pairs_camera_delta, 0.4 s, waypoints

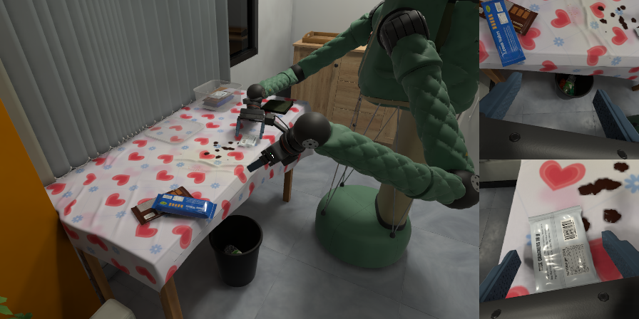R 43 -113 1370, -17 97 -17, -96 -12 24, 101. L 67 3 872, -51 35 79, 67 -42 61, 89. Base. Camera 1430, -3 -84 -54

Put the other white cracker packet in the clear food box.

R: position x=-3 y=+16 z=-2 rotation rx=+0.0 ry=+0.2 rz=+0.2 | L: position x=+0 y=+0 z=+0 | base forward=+0 left=+0 turn_left=+0.0
